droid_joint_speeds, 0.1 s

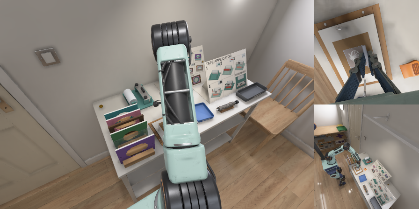R joints 21 50 -10 103 16 29 47, 457 -238 39, 0 0 -100, 100 1 0, 10. Torso joints 429. Base. Head -29 46. Camera -9 96 766, 61 -33 -72, -48 -88 0

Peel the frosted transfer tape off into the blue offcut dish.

[0.00, 0.00, 0.00, 0.00, 0.00, 0.00, 0.00, 0.95, 0.000, 0.000, 0.000, 0.00, 0.00, 0.00]
